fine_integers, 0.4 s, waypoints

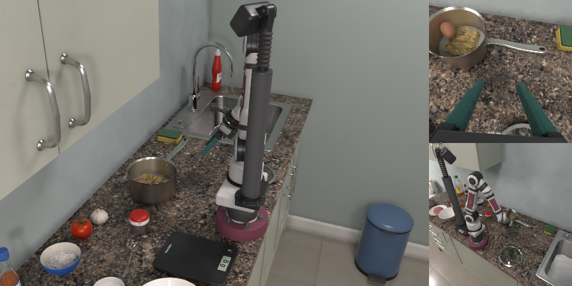R 200 -212 137, 57 4 -82, 6 -100 -1, 64. Camera -249 1157 949, 26 -84 -48, -95 -32 4
20030,-21154,13704,-29721,-883,-9389,6361

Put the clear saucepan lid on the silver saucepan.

5722,-28307,13086,-30491,6966,-9806,6361
